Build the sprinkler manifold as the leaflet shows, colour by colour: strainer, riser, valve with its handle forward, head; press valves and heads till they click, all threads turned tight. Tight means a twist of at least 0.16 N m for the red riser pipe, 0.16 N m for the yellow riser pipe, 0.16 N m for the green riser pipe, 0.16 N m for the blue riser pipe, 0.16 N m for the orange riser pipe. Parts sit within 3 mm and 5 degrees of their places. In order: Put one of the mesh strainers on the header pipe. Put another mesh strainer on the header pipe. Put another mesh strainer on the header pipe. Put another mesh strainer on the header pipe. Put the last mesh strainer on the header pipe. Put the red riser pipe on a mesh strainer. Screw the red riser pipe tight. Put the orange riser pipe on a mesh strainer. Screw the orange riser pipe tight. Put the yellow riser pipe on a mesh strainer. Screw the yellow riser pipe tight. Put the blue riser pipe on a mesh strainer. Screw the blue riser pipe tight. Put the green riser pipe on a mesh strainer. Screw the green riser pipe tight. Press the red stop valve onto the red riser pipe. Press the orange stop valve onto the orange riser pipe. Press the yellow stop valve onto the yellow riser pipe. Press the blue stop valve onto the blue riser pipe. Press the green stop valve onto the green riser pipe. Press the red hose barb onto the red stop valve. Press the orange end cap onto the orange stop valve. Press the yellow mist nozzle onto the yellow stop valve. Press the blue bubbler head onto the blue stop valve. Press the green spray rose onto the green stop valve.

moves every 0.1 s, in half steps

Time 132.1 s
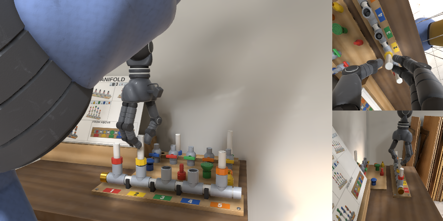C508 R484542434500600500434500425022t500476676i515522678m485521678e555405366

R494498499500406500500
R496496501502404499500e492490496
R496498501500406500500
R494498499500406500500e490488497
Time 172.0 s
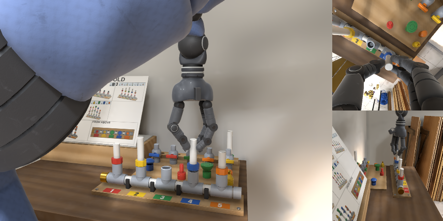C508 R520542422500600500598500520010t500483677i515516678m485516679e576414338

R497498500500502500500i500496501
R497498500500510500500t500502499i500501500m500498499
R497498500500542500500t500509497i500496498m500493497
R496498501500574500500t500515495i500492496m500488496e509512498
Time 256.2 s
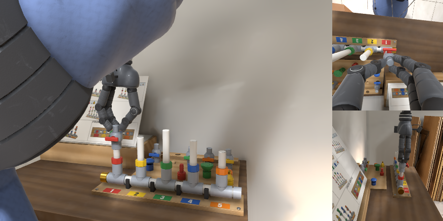C508 R467531439491600502405491529011t500485676i515523679m485514678e554408371

Rt500486500i500512499m500515500
Rt500484500i500512499m500519500
Ri500506500m500514501
Ri500499500m500505500
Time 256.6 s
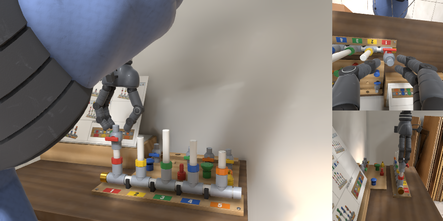C508 R467531439491600502405491528040t500469676i515533678m485531678e554408371

R497494500
R496478498m500499500
R503462500
R528458514e504486472
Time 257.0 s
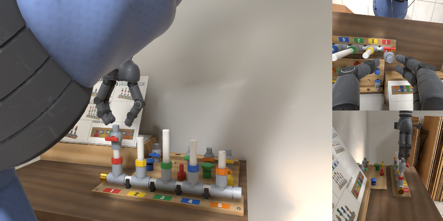C508 R468526439491600502405491528039t500469676i515530678m485531678e554406368

R556466530499500498500e511490472
R576488543e518506481
R586512547500500497500e522518493
R590524549e520522500
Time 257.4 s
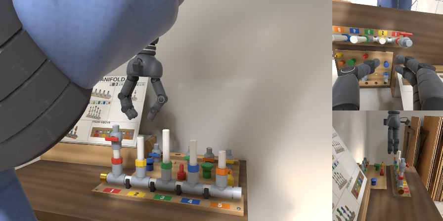C508 R486525449492600501404492528039t500469676i515530678m485531678e558406364

R589526548499500496500e518522504
R588526546e515522506
R586526547501502494500e513522508
R588526546e511522512
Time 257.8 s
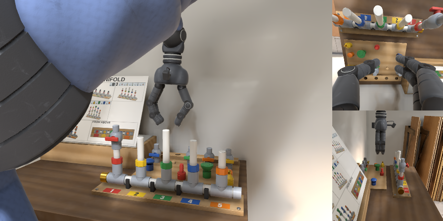C508 R507532459493600500404494529039t500469676i515530678m485530678e561411365

R588526546501500494500e511522514
R589526548e508522517
R588528549e506524521
R586530547502500496500e508532524
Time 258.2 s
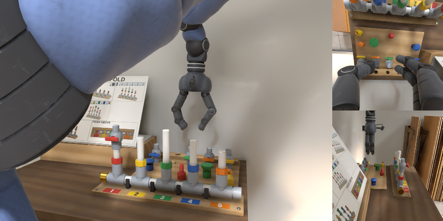C508 R528538469495600500404495529039t500469676i515530678m485530678e563415368

R584534544e523554527
R572542538501500494500e525560529
R555548529e515548529
R528542517e507532520
